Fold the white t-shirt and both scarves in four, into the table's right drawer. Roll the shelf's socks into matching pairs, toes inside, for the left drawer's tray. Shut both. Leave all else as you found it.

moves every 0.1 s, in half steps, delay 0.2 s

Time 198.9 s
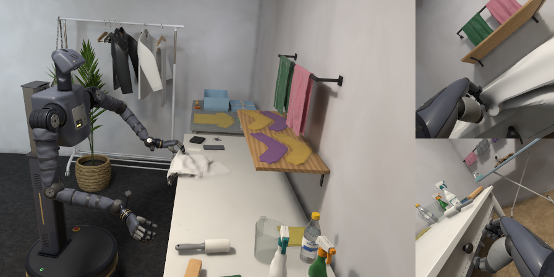C520 R453745590594534501501500400055t515512624i522582625m504581626r487582622l472584610e331712622 L471727782572570500430572500000t516453621i521439627m505443625r487450622l472447609e364668821

hold
R502502502
hold
R506504503t500502500i499499500m500499500r500499500l500499500
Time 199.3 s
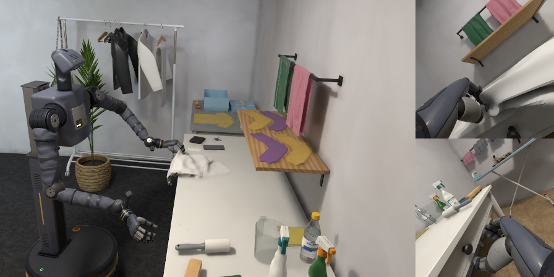C520 R453744590594534500500500400055t515512624i522582625m504581626r487582622l472584610e331712622 L471727782572570500430572500000t516453621i521439627m505443625r487450622l472447609e364668821

R526512501t500507499i499496500m500498499
R546520502t500501500i500499500m500499500r500497500l500497500
R554524503t501513499i500493500m500496500e560482478
R548522503t500500501i501500500m501500500e559478470
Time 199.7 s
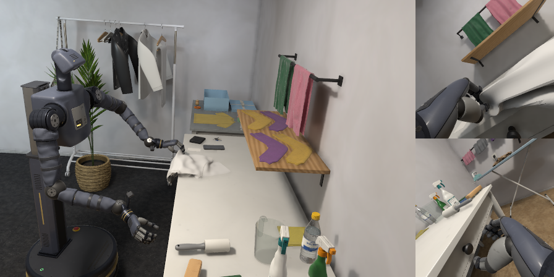C520 R456746590594534500500500400049t515516624i521579625m504580625r487581622l472583610e337711623 L470727782572570500430572500000t516453621i521439627m505443625r487450622l472447609e364668821

R536512498t500499500i500499500m500499500 L502504504
R526508501
R524506504m500499500
R524506504l500499500
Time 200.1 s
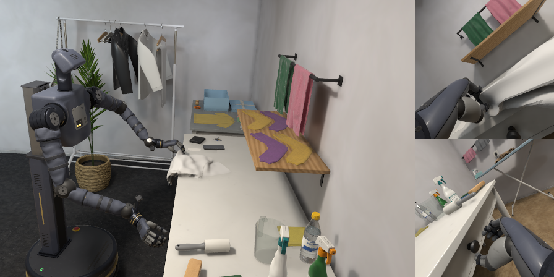C520 R466749590594534500500500400046t515517624i521578625m504579625r487579622l472581610e348708621 L471727782572570500430572500000t516453621i521439627m505443625r487450622l472447609e364668821

R524506502m500499500
R524506502r500499500
R524504502t500501500
R522504504
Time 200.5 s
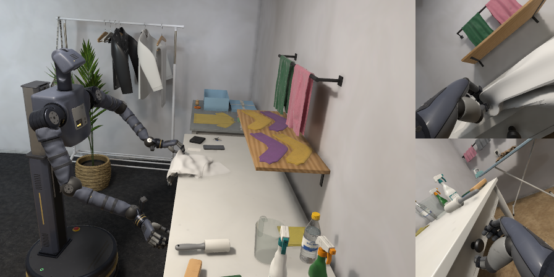C520 R471751590594534500500500400047t515516624i521578625m504578625r487579622l472580610e354705622 L471727782572570500430572500000t516453621i521439627m505443625r487450622l472447609e364668821

hold
hold
Rt500501500i500499500m500498500r500498500
Rt500505500i500497500r500497500l500497500
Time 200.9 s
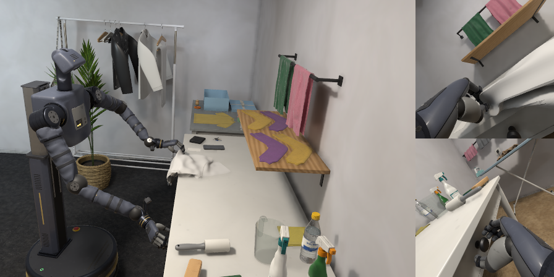C520 R475751590594534500500500400047t515516624i521578625m504578625r487578622l472580610e358704623 L471727782572570500430572500000t516453621i521439627m505443625r487450622l472447609e364668821

R500500502t500501500i500499500m500499500r500499500l500500499
Rt500507500i500496500m500498500r500498500l500497500
Rt501521495i500489498m500493498
Rt500501500i500499500m500499500l500498500
